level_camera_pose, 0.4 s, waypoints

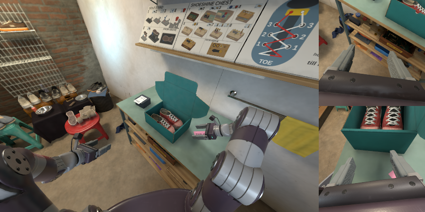R 245 587 441, -71 59 38, 47 -1 88, 82. L -313 536 317, 26 59 76, 94 0 -33, 77. Base. Camera 709, 0 64 77, 100 0 0
R561647360429559538547499588082 L422634329526559576594500467077 B500500500

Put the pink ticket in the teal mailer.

R588665375421562504505500600082 L422634329526559576595500467077
